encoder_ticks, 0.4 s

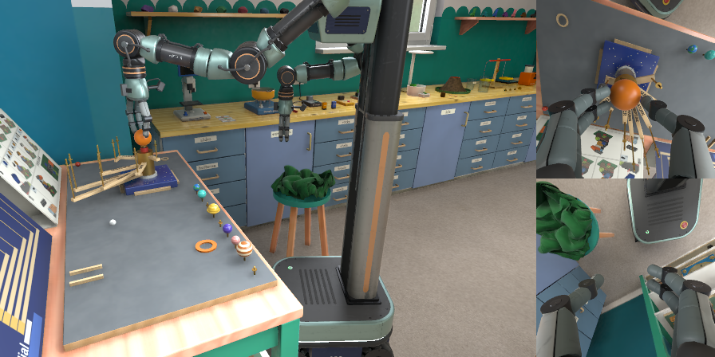R joints -46 4 130 1 -84 -80, 175 -255 46, 0 -3 -100, 13 99 -3, 60, tips 0 -39 146, 12 38 146, -12 38 146. L joints 42 -9 61 -7 -103 -49, 620 155 182, 1 0 -100, -60 80 0, 41, tips 0 30 145, 12 -29 146, -12 -29 146. Torso joints 798. Base. Camera 291 1215 477, -3 -92 -39, -100 3 1
1528,2089,3527,2054,1091,1136,60,0,-39,146,12,38,146,-12,38,146,2529,1940,2740,1967,876,1494,41,0,30,145,12,-29,146,-12,-29,146,798,0,0,2048

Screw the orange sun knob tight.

1528,2088,3527,2054,1091,1135,60,0,-39,146,12,38,146,-12,38,146,2530,1939,2738,1965,873,2133,42,0,29,145,12,-28,146,-12,-29,146,798,0,0,2048
